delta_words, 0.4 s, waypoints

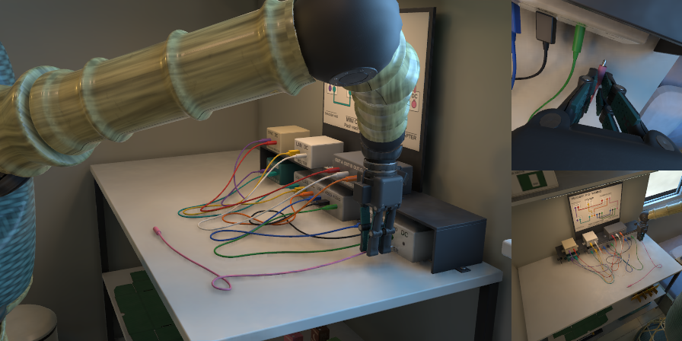R 236 420 1004, 0 100 0, 40 0 -92, 10. Camera 464, 0 26 97, 100 1 0

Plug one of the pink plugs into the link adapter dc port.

R right 19 away 10 close 5
